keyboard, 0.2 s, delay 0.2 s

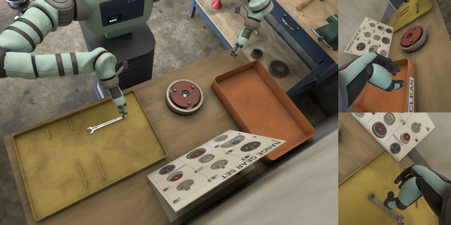R -94 781 376, 0 100 0, 44 0 -90, 14, tips 14 20 91, 14 58 92, 6 36 62. L 382 722 653, 1 100 -1, 38 0 93, 20, tips 12 -23 104, 20 -55 106, 6 -56 105. Base. Camera 890, 11 90 42, 99 -12 0

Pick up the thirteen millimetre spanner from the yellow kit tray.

R> a18 f25 s8 q1
